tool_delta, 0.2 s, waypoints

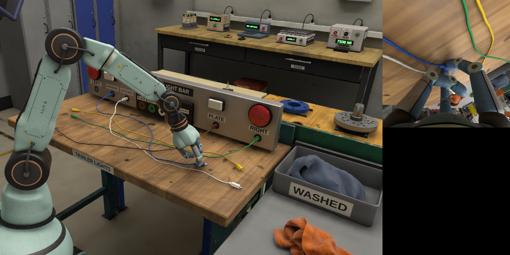R 46 613 1033, 42 91 0, 91 -42 -1, 18, tips 0 28 99, 11 2 143, -12 3 143. Base. Camera 1485, 2 42 91, 100 -4 0

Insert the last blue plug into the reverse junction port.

R501508483500500500485t500500500i486499493m514499493
